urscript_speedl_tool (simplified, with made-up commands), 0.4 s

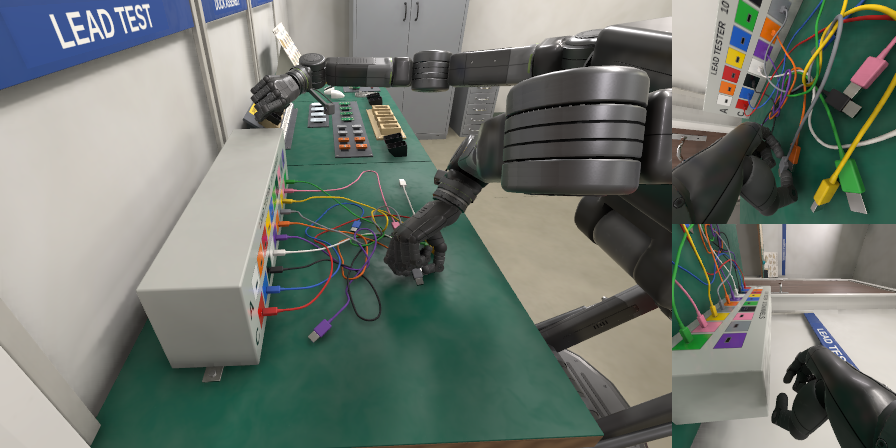R -196 258 814, -79 52 -32, 13 -37 -92, 6, tips 17 31 106, 18 62 108, 6 43 74, -10 40 66, -21 39 59. L 135 429 458, 6 90 -44, 99 0 13, 9, tips 17 -29 106, 18 -64 108, 6 -43 75, -10 -40 66, -21 -39 60. Base. Camera 431, -1 56 83, 100 2 0

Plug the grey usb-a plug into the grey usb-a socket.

right: speedl(in_tool([0.000, 0.000, 0.000, 0.00, 0.00, 0.00]), a=5)
right: rq_move(239)
right: set_thumb([0.000, 0.000, 0.000])
right: set_index([0.000, 0.000, 0.000])
right: set_middle([0.000, 0.000, 0.000])
right: set_ring([0.000, 0.000, 0.000])
right: set_little([0.000, 0.000, 0.000])
left: speedl(in_tool([0.000, 0.000, 0.000, 0.00, 0.00, 0.00]), a=5)
left: rq_move(246)
left: set_thumb([0.000, 0.000, 0.000])
left: set_index([0.001, 0.008, 0.000])
left: set_middle([0.000, 0.000, 0.000])
left: set_ring([0.000, 0.000, 0.000])
left: set_little([0.000, 0.000, 0.000])
set_base([0.000, 0.000, 0.000])
